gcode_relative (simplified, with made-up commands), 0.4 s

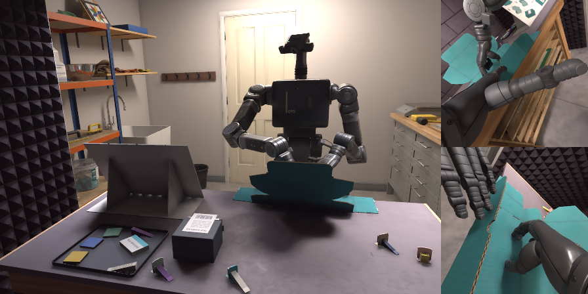R 539 18 918, 13 -2 -99, 31 95 2, 56, tips 12 12 124, 24 84 125, 6 83 125, -10 40 66, -21 39 59. L 351 97 915, 15 -12 -98, -77 61 -20, 96, tips 122 -2 32, 27 -143 97, 5 -153 102, -15 -147 95, -41 -124 83. Base. Camera 1686 13 1414, -94 -26 -24, -25 97 -4

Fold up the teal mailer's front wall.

T1 G91 G1 X0.3 Y-0.2 Z-0.2 A0.0 B0.0 C0.0 S54.7
T1 M100 (thumb) 2.4 -0.4 0.1
T2 G91 G1 X27.1 Y0.6 Z-10.5 A2.1 B2.7 C0.3 S96.0
T2 M100 (middle) -1.0 0.0 -1.7
T2 M100 (ring) -7.8 -0.2 -1.6
